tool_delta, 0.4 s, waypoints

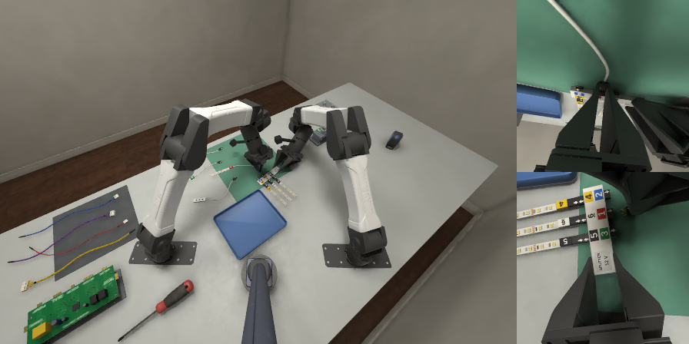R 76 618 471, -47 77 -44, -68 0 73, 25. L -1 614 469, 33 87 -36, 74 0 67, 9. Camera 634, 0 81 59, 100 0 0

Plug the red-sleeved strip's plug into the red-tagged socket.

R500500500500500500490 L499500501500500500491
